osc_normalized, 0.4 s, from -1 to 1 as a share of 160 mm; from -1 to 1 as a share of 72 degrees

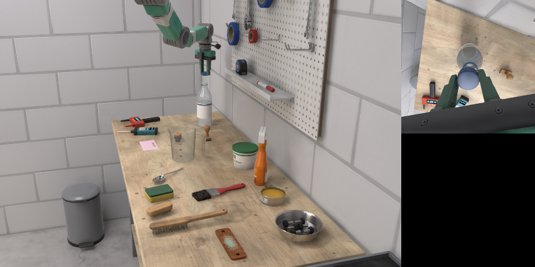R 532 -351 296, 1 0 -100, -85 -53 0, 37. Base. Camera -1664 247 783, 91 -24 -35, -25 -97 -1

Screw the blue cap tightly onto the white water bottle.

[-0.027, 0.030, -0.180, 0.000, 0.000, 0.000, 0.52, 0.000, 0.000, 0.000]
